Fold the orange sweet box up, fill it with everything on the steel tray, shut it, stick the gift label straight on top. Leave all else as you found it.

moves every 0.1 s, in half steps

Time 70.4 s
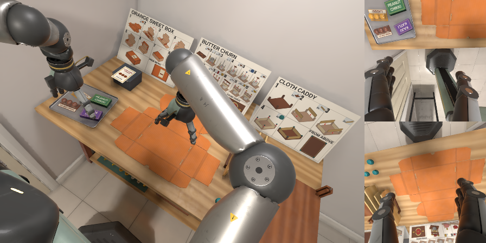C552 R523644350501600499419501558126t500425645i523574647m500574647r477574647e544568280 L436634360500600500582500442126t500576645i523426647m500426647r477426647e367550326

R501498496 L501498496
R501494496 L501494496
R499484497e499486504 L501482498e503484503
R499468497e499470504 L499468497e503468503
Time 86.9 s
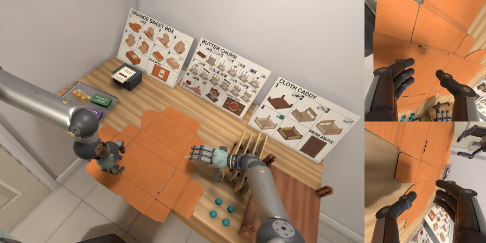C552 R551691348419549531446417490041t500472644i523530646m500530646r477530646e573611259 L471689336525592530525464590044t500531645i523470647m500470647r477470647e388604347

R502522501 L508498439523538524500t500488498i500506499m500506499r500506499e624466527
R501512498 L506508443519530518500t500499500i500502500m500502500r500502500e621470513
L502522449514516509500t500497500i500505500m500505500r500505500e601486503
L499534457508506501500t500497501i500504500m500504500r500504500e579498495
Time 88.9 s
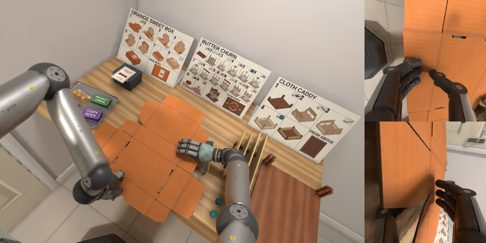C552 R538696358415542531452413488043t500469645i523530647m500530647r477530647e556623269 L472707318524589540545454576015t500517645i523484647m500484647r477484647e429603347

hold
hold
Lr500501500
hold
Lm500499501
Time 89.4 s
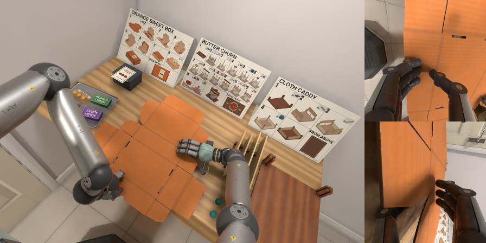C552 R538696358415542532452413488043t500469645i523530647m500530647r477530647e556623269 L472707318523589540545454576016t500517645i523483647m500483647r477484647e429603347

R496494494 Li500499500m500499500
hold
hold
Lm500499500
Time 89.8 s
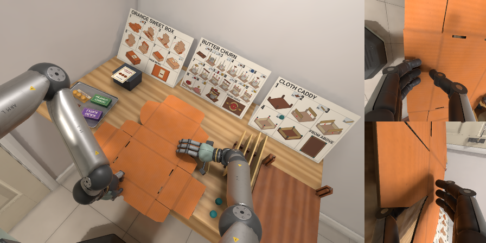C552 R538695358415542532452413488043t500469645i523530647m500530647r477530647e557622269 L472707318523589540545454576016t500517645i523483647m500483647r477484647e429603347

Li500500501m500500501
L499492497503500499500m500501500
R494498498502498501500 L498472499505500498500i500501500
R494498500 L502456501506500496500t500499500i500502500m500502500r500501500e522472498
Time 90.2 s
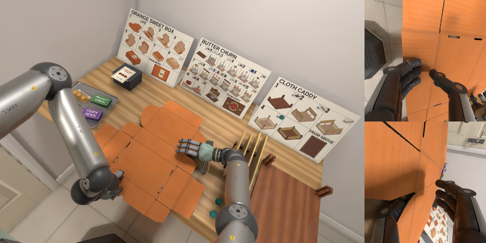C552 R537696358415542531453413487043t500469645i523530647m500530647r477530647e555623269 L472703319525587542544451575016t500517645i523483647m500484647r477484647e430602347

L509450503508500495500e544456495
L522456510513500494500m500501500e570448483
L545472521516500491500i500501500m500501500r500501500e587440468
L569484532519500488500t500498500i500503500m500503500r500503500e589446463
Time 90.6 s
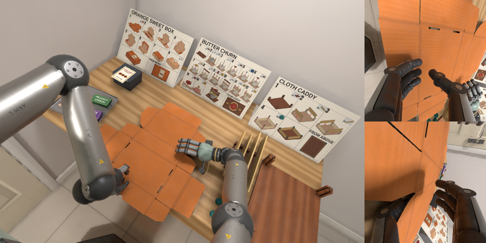C552 R537696359415542531453413487044t500469645i523530647m500530647r477530647e553624270 L480695323530581550541441570014t500516645i523485647m500485647r477485647e445591343

L585490542521498489500t500496499i500503499m500503499r500502499e569474464
L585498542521498489500t500499500i500502500m500501500r500501500e546504472
Rt500499500 L570510535519500490500m500501500r500501500
L549522524516502491500t500494498i500504499m500504499r500503499
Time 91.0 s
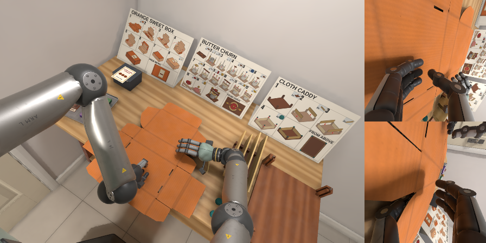C552 R537696359415542531453413487044t500468645i523530647m500530647r477530647e553624270 L497696332536570561536429561010t500514645i523487647m500487647r477487647e457590337

L527532512511500493500t500498500i500503500m500502500r500502500
L512534502506500496500t500497499i500503499m500502499r500502499
R496492492504498500500 L503526497t500491496i500506498m500505498r500505498
R496486488513494499500 L499522497t500485493i500508497m500507497r500506498e488520508
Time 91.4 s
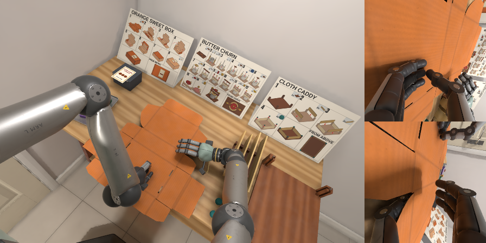C552 R537695358414541531453413484046t500466645i523530647m500530647r477530647e554624270 L499701333538567564535426558000t500509643i523495644m500495644r477495643e459596334

R494478481529484496500t500502499 L500520500t500488494i500504498m500503499e481526510
R493470474543478493500t500503499 Lt500503502i500492503m500493503r500493504e485522507
R489466466552476487500t500504499 L500516504t500504502i500490504m500491504r500490505
R485464460558476483500t500505499 Li500488504m500489504r500488505
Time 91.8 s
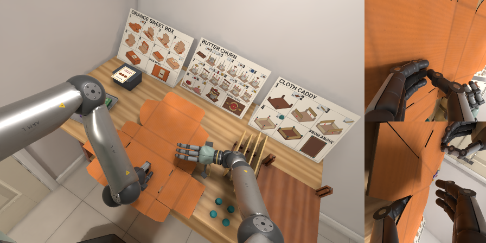C552 R535689352412537531452428450048t500464645i523530647m500530647r477530647e567618263 L499701332538568563535427558000t500512645i523498644m500497644r477498644e456598336

R483466455559476479500t500506499 Li500487505m500487505r500487505
R478472451558476477500t500507499 Li500485505m500486505r500486505
R476480449557476474500t500509499 Li500484505m500485505r500485505
R477488447557474474500 Li500483505m500485505r500484505
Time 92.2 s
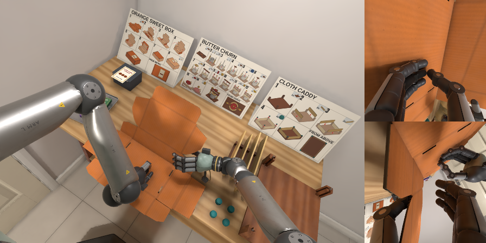C552 R531684342414540532454467418047t500465645i523530647m500530647r477530647e579607253 L499701333538568563535427558000t500513645i523495645m500495645r477495645e456598337

R477494447555472472500t500510499 Li500483505m500484505r500483505
R477502447554472469500e524458475 Lt500499500i500483505m500484505
R476508449552470468500t500509499e521474473 Li500483505r500484504
R478514449550468468500e519482473 Li500484504m500486504r500484503
